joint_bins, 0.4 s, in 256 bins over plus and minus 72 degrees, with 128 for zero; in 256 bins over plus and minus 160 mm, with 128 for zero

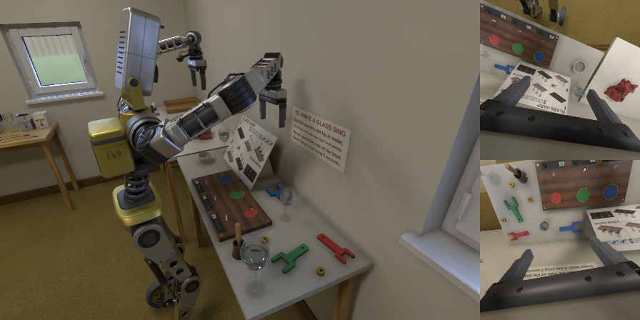R joints 128 35 -113 77 -61 97 -142, 491 -214 426, 0 0 -100, 0 100 0, 110. L joints 155 42 -127 93 -46 101 -140, 383 242 503, 0 0 -100, 0 100 0, 110. Torso joints 463. Base. Camera -72 -979 746, 42 78 -46, 87 -50 -5

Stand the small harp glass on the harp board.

128 128 128 128 128 128 128 255 128 128 128 128 128 128 128 255 128 128 128 115
